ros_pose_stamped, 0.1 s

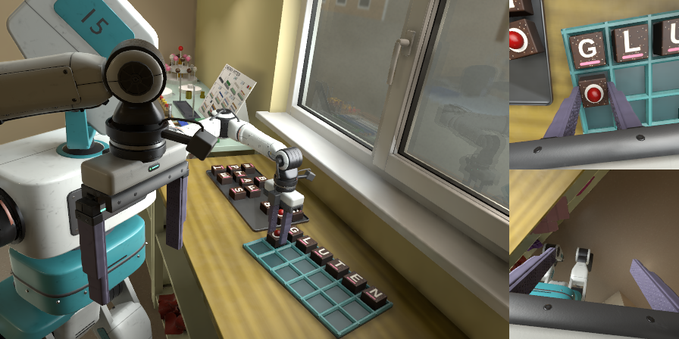R 401 -182 369, 0 0 -100, 0 -100 0, 128. L 337 459 37, 0 0 -100, 91 -42 0, 44. Base. Camera 717 -503 726, -41 81 -42, 87 49 10
right_pose: {position: {x: 0.4008, y: -0.1825, z: 0.3692}, orientation: {x: -1.000, y: 0.000, z: 0.000, w: 0.000}}
right_gripper: {position: 0.1280}
left_pose: {position: {x: 0.3371, y: 0.4588, z: 0.0369}, orientation: {x: -0.843, y: -0.538, z: -0.002, w: 0.001}}
left_gripper: {position: 0.0441}
base: {forward: 0.0000, left: 0.0000, turn_left: 0.000}

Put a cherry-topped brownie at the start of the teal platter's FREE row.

right_pose: {position: {x: 0.4005, y: -0.1827, z: 0.3693}, orientation: {x: -1.000, y: 0.000, z: 0.000, w: 0.000}}
left_pose: {position: {x: 0.3375, y: 0.4588, z: 0.0340}, orientation: {x: -0.841, y: -0.541, z: -0.002, w: 0.001}}
left_gripper: {position: 0.0511}
base: {forward: -0.0001, left: 0.0000, turn_left: 0.000}
